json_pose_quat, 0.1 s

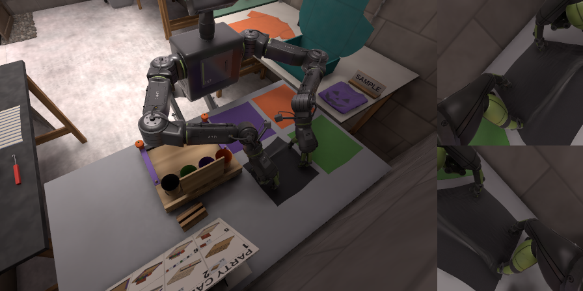R 580 -82 23, 1 0 -100, 97 24 1, 79, tips 15 1 125, 23 95 126, 6 96 125, -10 40 66, -21 39 59. L 576 97 24, 1 0 -100, -97 24 -1, 79, tips 15 0 125, 24 -94 126, 6 -94 125, -10 -40 66, -21 -39 60. Base. Camera 758 -413 725, -47 31 -83, 53 85 1
{"right": {"position": [0.580, -0.082, 0.023], "rotation": [0.004, 0.618, 0.787, 0.002], "gripper": 0.079, "thumb": [0.015, 0.001, 0.125], "index": [0.023, 0.095, 0.126], "middle": [0.006, 0.096, 0.125], "ring": [-0.010, 0.040, 0.066], "little": [-0.021, 0.039, 0.059]}, "left": {"position": [0.576, 0.097, 0.024], "rotation": [0.005, -0.615, 0.789, -0.005], "gripper": 0.079, "thumb": [0.015, 0.000, 0.125], "index": [0.024, -0.094, 0.126], "middle": [0.006, -0.094, 0.125], "ring": [-0.010, -0.040, 0.066], "little": [-0.021, -0.039, 0.060]}, "base": [0.000, 0.000, 0.000]}

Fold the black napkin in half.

{"right": {"position": [0.577, -0.082, 0.020], "rotation": [0.003, 0.613, 0.790, 0.002], "gripper": 0.073, "thumb": [0.015, 0.002, 0.125], "index": [0.023, 0.094, 0.126], "middle": [0.006, 0.093, 0.125], "ring": [-0.010, 0.040, 0.065], "little": [-0.021, 0.039, 0.060]}, "left": {"position": [0.569, 0.096, 0.019], "rotation": [0.005, -0.620, 0.785, -0.002], "index": [0.024, -0.093, 0.126], "middle": [0.006, -0.095, 0.125], "little": [-0.021, -0.039, 0.059]}}
